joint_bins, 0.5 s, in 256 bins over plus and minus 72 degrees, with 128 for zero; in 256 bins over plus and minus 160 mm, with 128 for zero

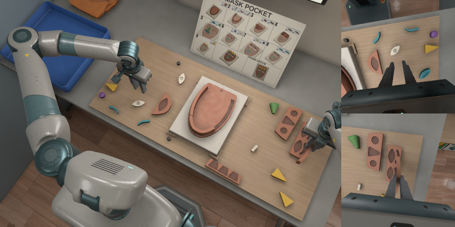R joints 79 60 -83 100 -96 88 42, 593 -405 85, 0 0 -100, -4 -100 0, 13. L joints 93 58 -104 123 85 -79 66, 494 297 88, 0 0 -100, 0 100 0, 28. Torso joints 691. Base. Camera 66 -211 1264, 30 26 -92, 51 -86 -8

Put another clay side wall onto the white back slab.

131 105 127 139 128 133 162 15 128 128 128 128 128 128 128 57 129 128 128 128
